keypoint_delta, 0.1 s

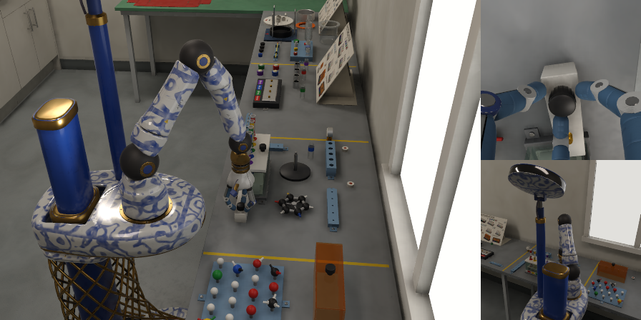R -14 1115 1411, 0 100 0, -71 0 71, 36, tips 0 -25 146, 22 13 147, -23 13 147. Base. Camera 1173, -1 55 83, 100 1 0

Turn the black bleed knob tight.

R500500501517501518481500478t500500500i501500500m500500500 B500500500
